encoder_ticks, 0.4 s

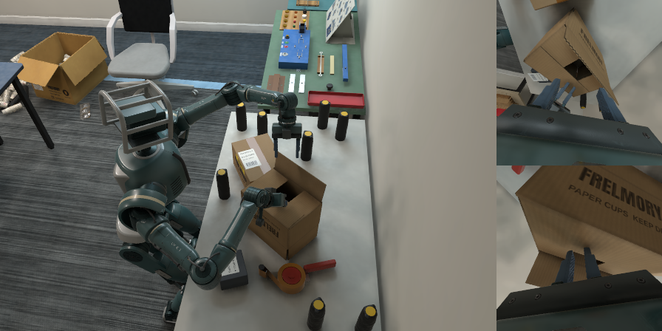R joints 84 44 -73 109 -104 65 165, 525 -78 253, 45 46 -76, -89 26 -37, 19. L joints 108 24 -84 66 -63 91 134, 545 70 368, 1 -41 -91, 100 -4 3, 70. Torso joints 350. Base. Camera 489 -1031 1496, -6 68 -73, 100 5 -4
2998,2545,1212,3284,867,2783,3924,19,3277,2322,1092,2794,1327,3084,3573,70,350,0,0,2048

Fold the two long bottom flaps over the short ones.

2994,2543,1206,3281,863,2784,3923,20,3262,2373,1100,2826,1340,3045,3643,70,350,0,0,2048
